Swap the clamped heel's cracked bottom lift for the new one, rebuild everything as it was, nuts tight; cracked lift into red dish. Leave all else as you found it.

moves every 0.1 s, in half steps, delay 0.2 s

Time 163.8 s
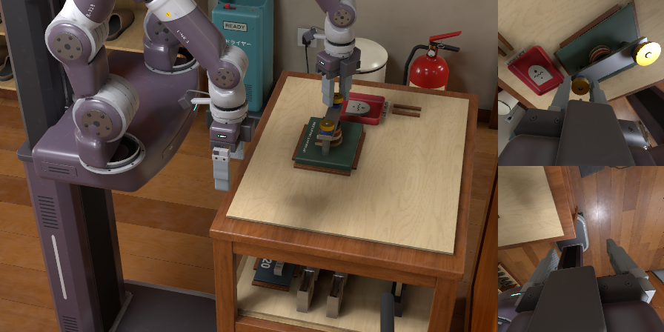C537 R496747569500600500476500403094e447642578 L556766664500600500433500426038e508659668

L498498502500380500500
L498498500500378500500
L498498500500378500500
L498498500500378500500
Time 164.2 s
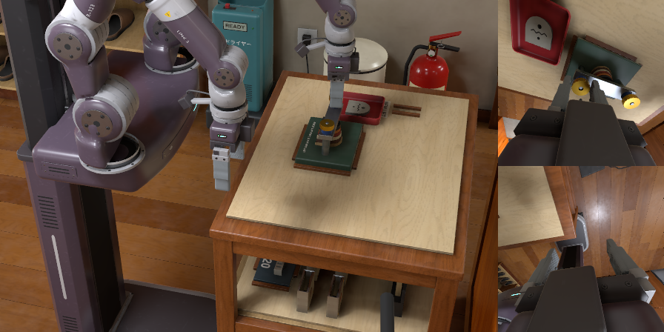C537 R496747569500600500476500403094e447642578 L556766665500600500504500400038e508659668

L498498500500378500500
L498498500500376500500
L498498500500378500500
L498498500500378500500
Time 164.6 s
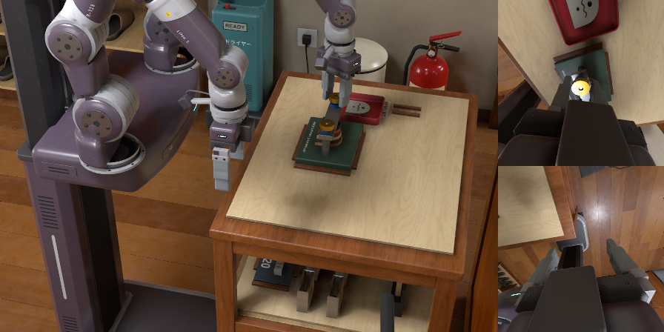C537 R496747569500600500476500403094e447642578 L556766665500600500587500451038e508659668

L498498500500376500500
L498498500500378500500
L498498500502394500483
L498498500500478500500
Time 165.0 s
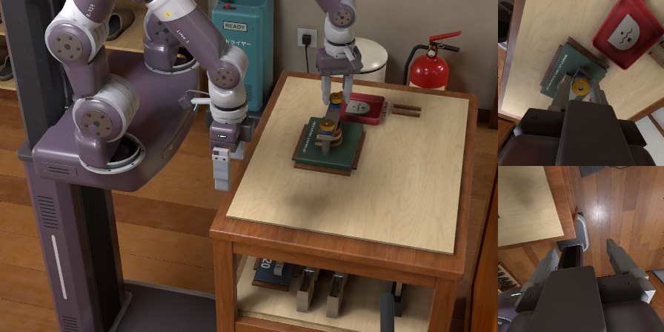C537 R496747569500600500476500403094e447642578 L556766664500600500593500538038e508659668

L498500500500566500500
L498500500500614500500
L498500500500622500500
L498500500498624500500
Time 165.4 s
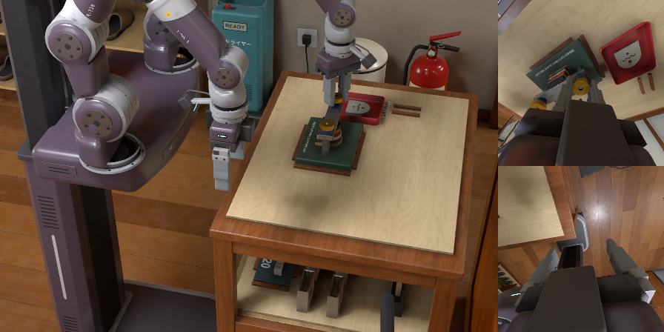C537 R496747569500600500476500403094e447642579 L556766664500600500593500536030e508659668

L498500500498622500500
L498500500498622500500
L498500500498622500500
L498500500498620500500
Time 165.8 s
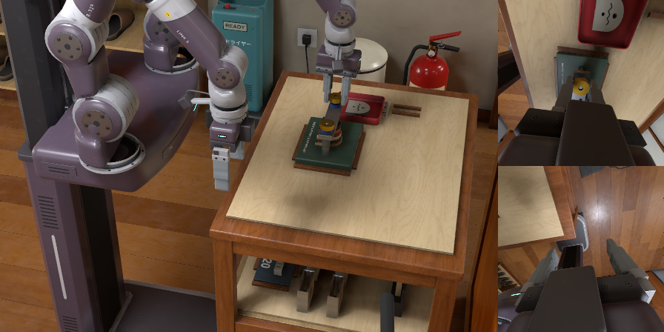C537 R496747569500600500476500403094e447642579 L556766664500600500591500458030e508659668

L498500500498622498500
L498500500498622498500
L498500500498622500500
L498500500498622500500
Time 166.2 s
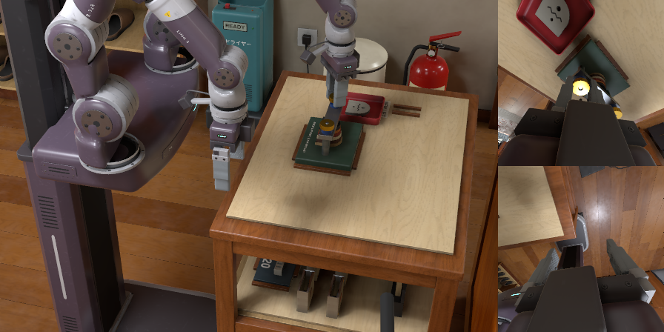C537 R496747569500600500476500403094e447642578 L556766664500600500513500401030e508659668

L498500500498622500500
L498500500498624500500
L498500500500622500500
L498500500500622500500
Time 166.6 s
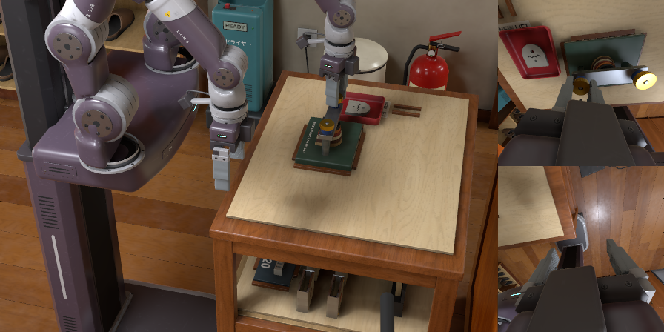C537 R496747569500600500476500403094e447642578 L556767665500600500430500428030e508659668

L498500500500622500500
L498500500500622500500
L498500500500624500500
L498500500498622500500
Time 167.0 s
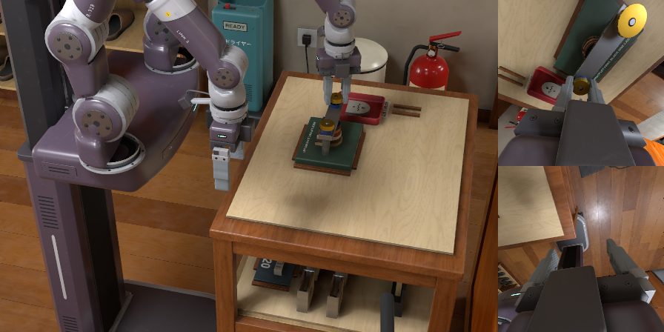C537 R496747569500600500476500403094e447642578 L556767665500600500400500510030e508659668

L498500500498622500500
L498500500500624500500
L498500500500616500500
L498500500498572500500
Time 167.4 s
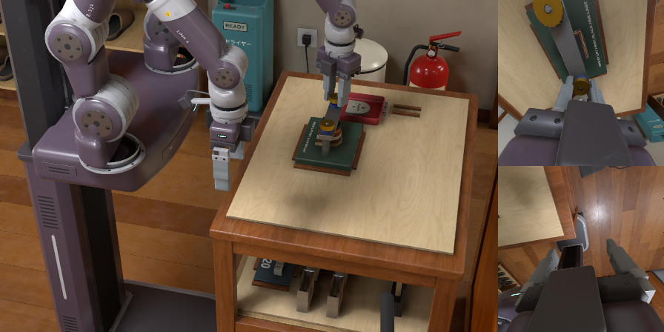C537 R496747569500600500476500403094e447642578 L556767664500600500446500584030e508659668

L498500500498528500500
hold
hold
L498500500500450500510
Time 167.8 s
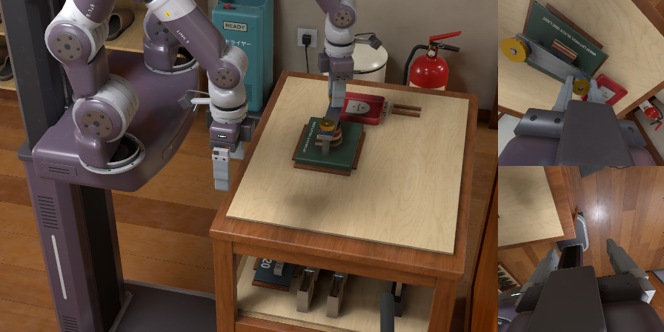C537 R496747569500600500476500403094e447642578 L556767664500600500487500599030e508659668

L498500500500398500508
L498498500500378500500
L498496500500378500500
L498498500500380500500
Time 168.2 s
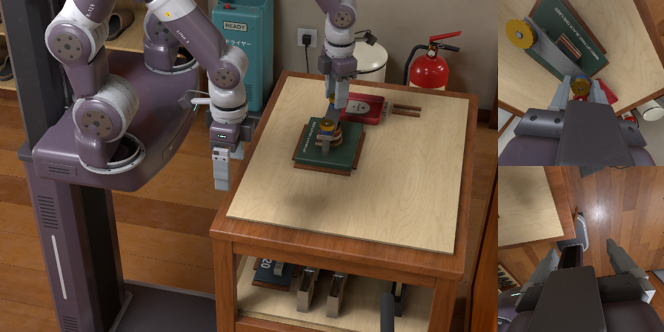C537 R496747569500600500476500403094e447642578 L556767664500600500443500582038e508659668

L498498500500378500500
L498498502502376500500
L500498502502376500500
L498498500500380500500
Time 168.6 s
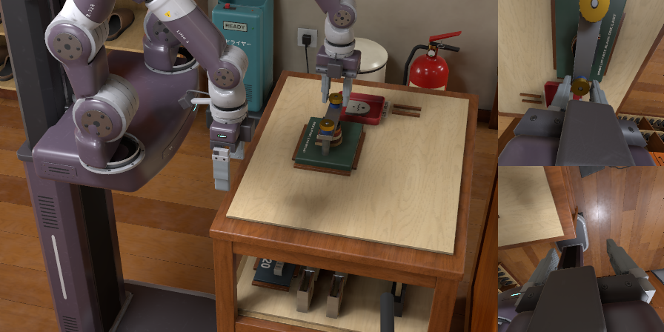C537 R496747569500600500476500403094e447642578 L556767664500600500400500507038e508659668

L498498500500380500500
L498498500500378500500
L498498500500376500500
L498498500500378502500
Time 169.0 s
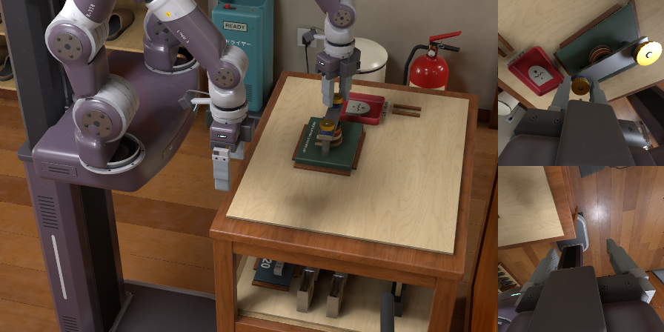C537 R496747569500600500476500403094e447642578 L556767665500600500432500426038e508659668

L498498500500378502500
L498498500502378500500
L498500500502378500500
L498498500500380500500
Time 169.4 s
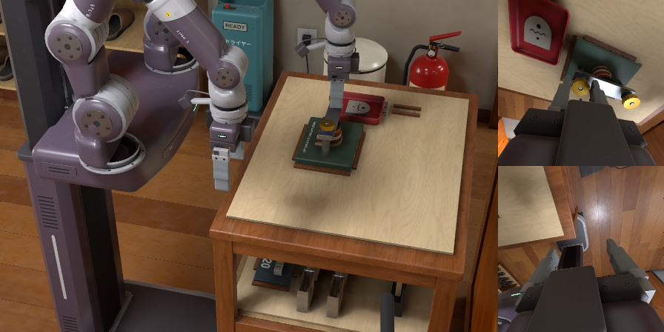C537 R496747569500600500476500403094e447642578 L556767665500600500516500401038e508659668

L498498502500376500500
L498498502500376500500
L498498500500376500500
L498498500500378500500
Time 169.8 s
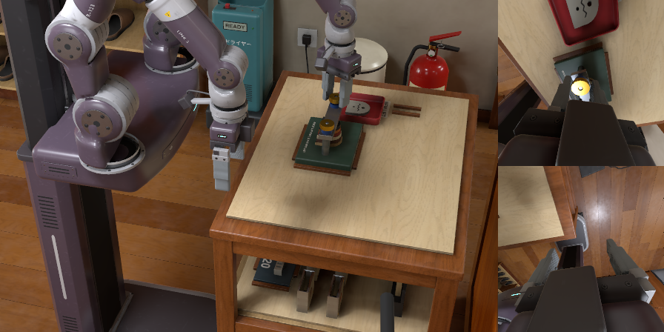C537 R496747569500600500476500403094e447642578 L556767665500600500587500450038e508659668

L498498500502380500500
L498498500502378500500
L498498500500392500482
L498498500500478500500
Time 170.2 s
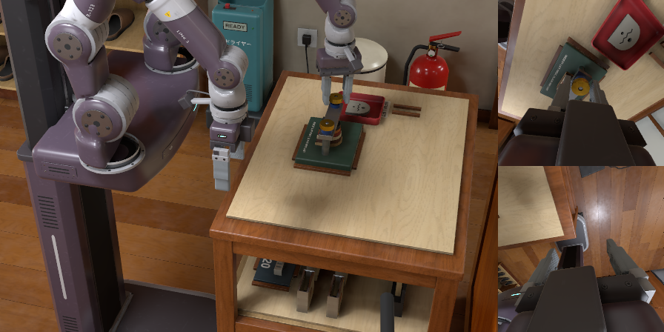C537 R496747569500600500476500403094e447642578 L556767665500600500596500526038e508659668

L498500500500568500500
L498500500498614500500
L498500500498622500500
L498500500500622498500
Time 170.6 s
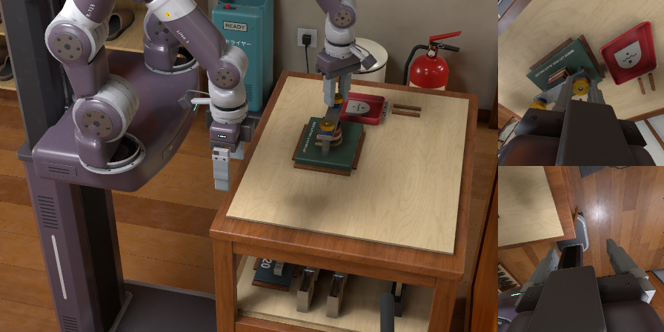C537 R496747569500600500476500403094e447642578 L556767664500600500594500535030e509659668

L498500500498622498500
L498500500498622500500
L498500500498622500500
L498500500498622500500
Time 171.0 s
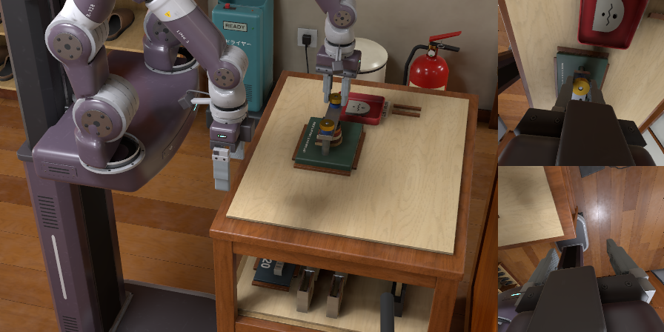C537 R496747569500600500476500403094e447642579 L556767664500600500591500458030e508659668

L498500500498622500500
L498500500498622500500
L498500500498622500500
L498500500498622500500
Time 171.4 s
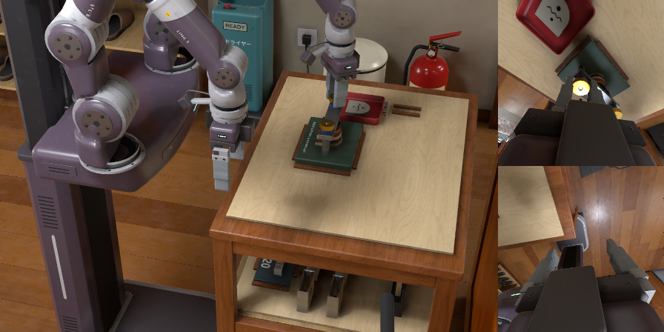C537 R496747569500600500476500403094e447642578 L556767665500600501512501401030e509659668

L498500500498622500500
L498500500498622500500
L498500500498622500500
L498500500498622502500
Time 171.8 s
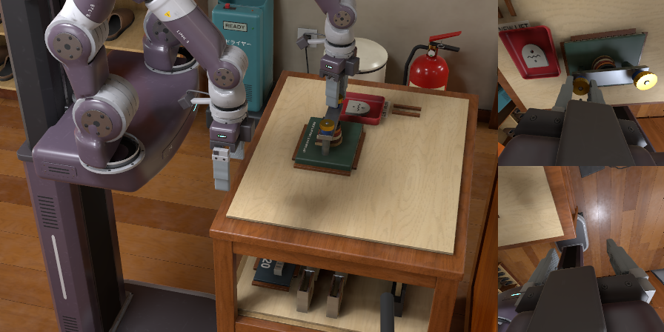C537 R496747569500600500476500403094e447642578 L556767665500600501430501429030e508659668

L498500500498622502500
L498500500498622500500
L498500500500622500500
L498500500500622500500
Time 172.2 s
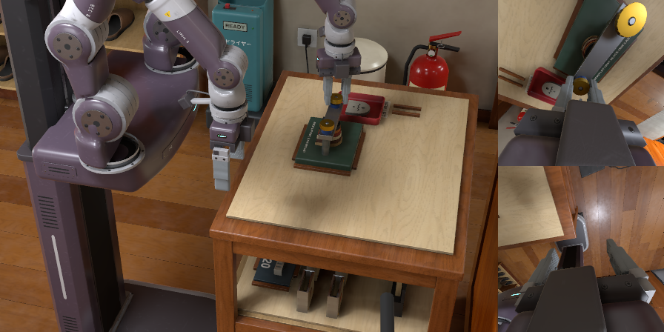C537 R496747569500600500476500403094e447642578 L556767664500600500401500510030e508659668

L498500500500622500500
L498500500498622500500
L498500500498606500510
L498500500498524500507
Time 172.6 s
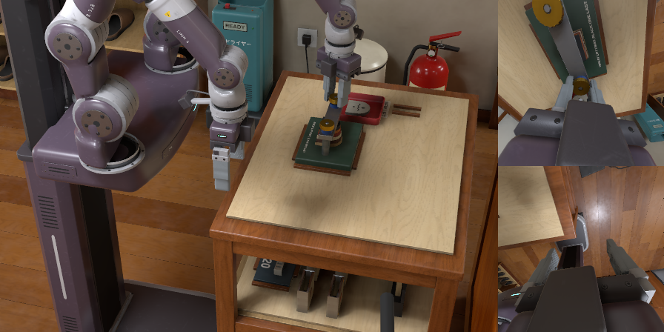C537 R496747569500600500476500403094e447642578 L556767665500600500446500584030e509659668

L498498500500434500500
L498496502500386500500
L498498500500376500500
L498498500502378500500
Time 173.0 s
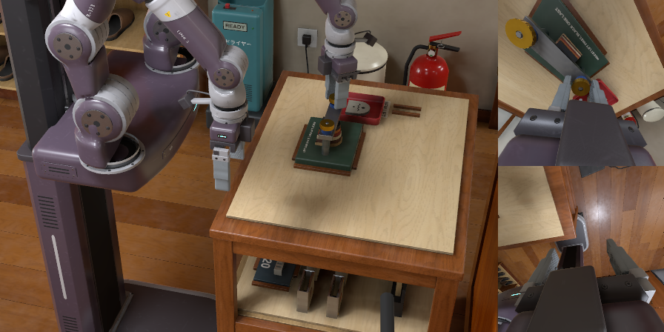C537 R496747569500600500476500403094e447642578 L556767664499600500444500583037e509659668

L498498500502378500500
L500498500502378500500
L498498500500378500500
L498498500500378500500
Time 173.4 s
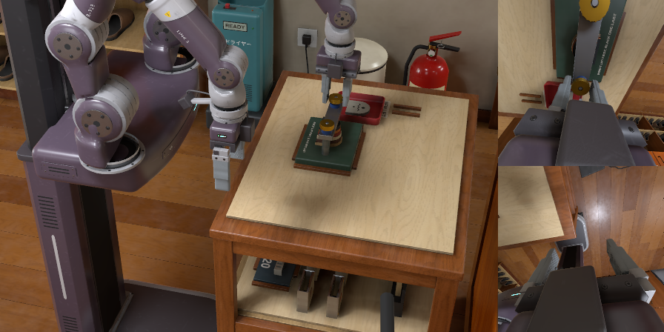C537 R496747569500600500476500403094e447642578 L556767664500600500400500507037e509659668

L498498502500378500500
L498498500500378500500
L498498500500380500500
L498498500502378502500
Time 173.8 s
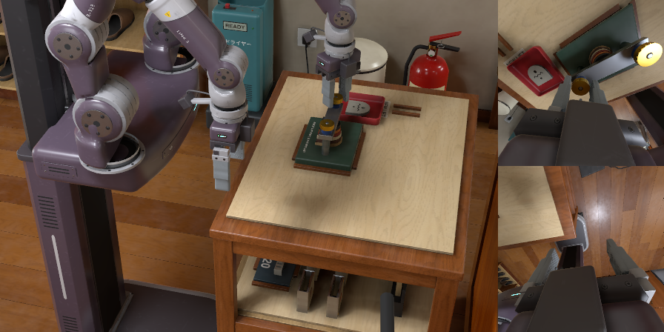C537 R496747569500600500476500403094e447642578 L556767665500600500433500426037e508659668

L498498500502376502500
L498500500500378500500
L498500500500378500500
L498498502500378500500
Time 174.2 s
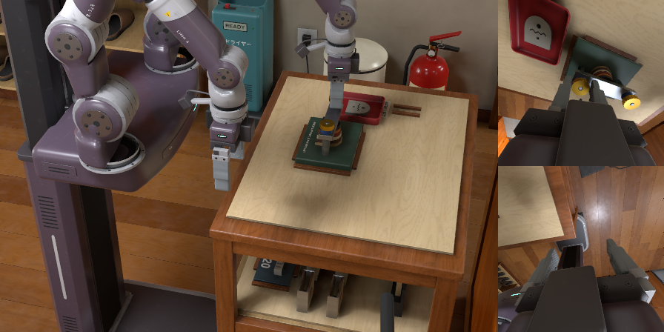C537 R496747569500600500476500403094e447642578 L556767664500600500516500401037e509659668

L498498500500378500500
L498498500500378500500
L498498500502380500500
L498498502502378500500
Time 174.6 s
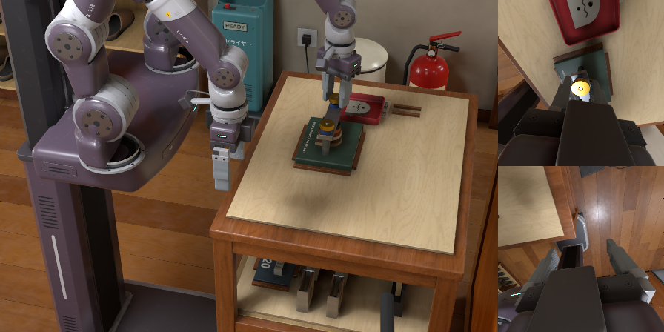C537 R496747569500600500476500403094e447642578 L556767664500600500587500451037e509659668

L498498500500378500500
L498498500500378500500
L498498500500386500500
L498498500500430500500
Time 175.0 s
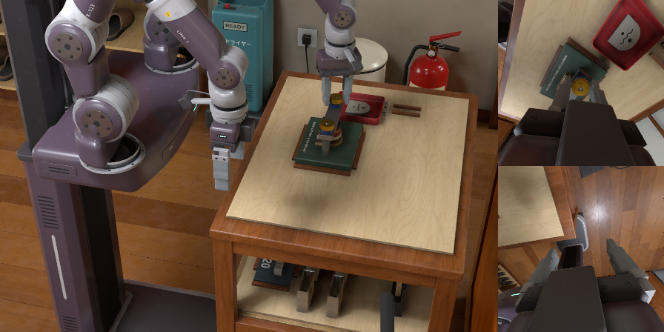C537 R496747569500600500476500403094e447642578 L556767664500600500593500538037e509659668

L498498500500474500500
hold
hold
L498498502500550500483
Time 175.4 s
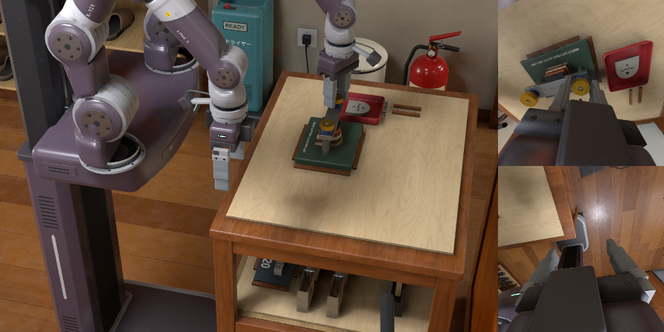C537 R496747569500600500476500403094e447642578 L556767664500600499568501573037e509659668

L498498502500600498500
L498498500500622498500
L498498500500624500500
L498498500500622500500
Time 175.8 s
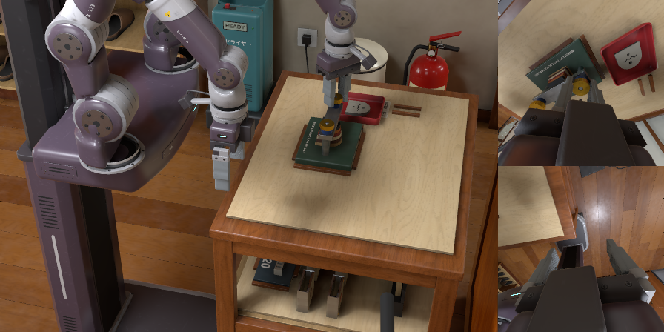C537 R496747569500600500476500403094e447642578 L556767664500600500594500535031e509659668

L498498500498622500500
L498498500498622500500
L498498500498622500500
L498498500498624498500
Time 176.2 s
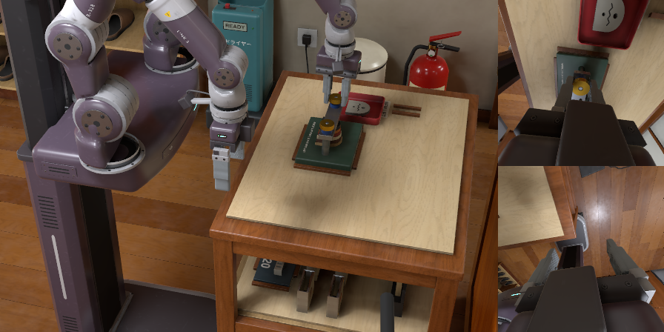C537 R496747569500600500476500403094e447642578 L556767665500600500586501449031e509659668

L498498500498622500500
L498498500498622500500
L498498500498622500500
L498498500498622500500
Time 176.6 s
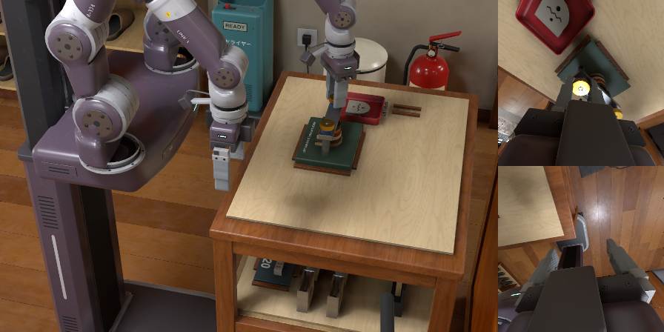C537 R496747569500600500476500403094e447642578 L556767665500600501513501401031e509660668

L498498500498620500500
L498498500496622499500
L498498500496622499500
L498498500498624502500
